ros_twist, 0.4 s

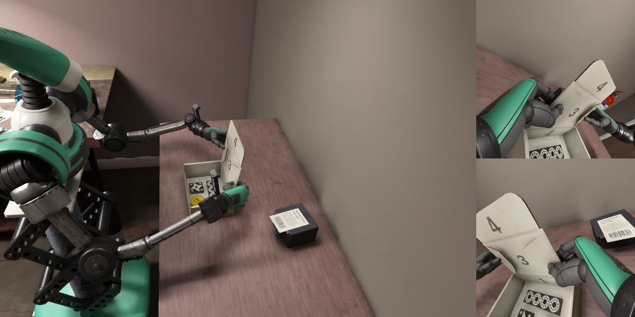R 592 -98 995, -3 88 -48, 100 1 -4, 3, tips 23 46 119, 20 65 126, 5 64 125, -13 63 122, -27 61 109. L 590 89 1015, 2 -99 -12, -100 -2 -2, 0, tips 24 -47 119, 19 -61 125, 5 -59 124, -12 -57 121, -28 -60 109. Base. Camera 404 -933 1805, 18 76 -63, 98 -19 6

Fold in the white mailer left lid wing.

right_twist: {linear: {x: 0.001, y: -0.003, z: 0.027}, angular: {x: 0.01, y: 0.10, z: 0.04}}
right_gripper: {position: 0.024}
right_thumb: {thumb_x: -0.014, thumb_y: -0.045, thumb_z: 0.012}
right_index: {index_x: -0.001, index_y: 0.019, index_z: -0.002}
right_middle: {middle_x: 0.000, middle_y: 0.021, middle_z: -0.001}
right_ring: {ring_x: 0.002, ring_y: 0.015, ring_z: 0.000}
right_little: {little_x: 0.000, little_y: 0.021, little_z: 0.000}
left_twist: {linear: {x: 0.000, y: 0.000, z: 0.000}, angular: {x: 0.00, y: 0.00, z: 0.00}}
left_gripper: {position: 0.000}
left_thumb: {thumb_x: 0.000, thumb_y: 0.000, thumb_z: 0.000}
left_index: {index_x: 0.000, index_y: 0.000, index_z: 0.000}
left_middle: {middle_x: 0.000, middle_y: 0.000, middle_z: 0.000}
left_ring: {ring_x: 0.000, ring_y: 0.000, ring_z: 0.000}
left_little: {little_x: 0.000, little_y: 0.000, little_z: 0.000}
cmd_vel: {linear: {x: 0.000, y: 0.000}, angular: {z: 0.000}}
